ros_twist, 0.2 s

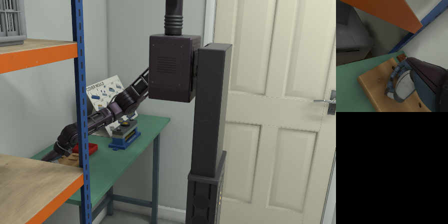R 506 132 21, 0 0 -100, 91 42 0, 3, tips 15 26 90, 16 48 92, 6 36 57, -9 34 50, -18 34 46. Base. Camera -247 1107 663, 25 -92 -30, -96 -28 4

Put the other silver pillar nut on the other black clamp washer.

twist: {linear: {x: 0.003, y: 0.002, z: 0.019}, angular: {x: 0.00, y: 0.00, z: 0.00}}
gripper: {position: 0.000}
thumb: {thumb_x: 0.000, thumb_y: 0.000, thumb_z: 0.000}
index: {index_x: 0.000, index_y: 0.000, index_z: 0.000}
middle: {middle_x: 0.000, middle_y: 0.000, middle_z: 0.000}
ring: {ring_x: 0.000, ring_y: 0.000, ring_z: 0.000}
little: {little_x: 0.000, little_y: 0.000, little_z: 0.000}
cmd_vel: {linear: {x: 0.000, y: 0.000}, angular: {z: 0.00}}
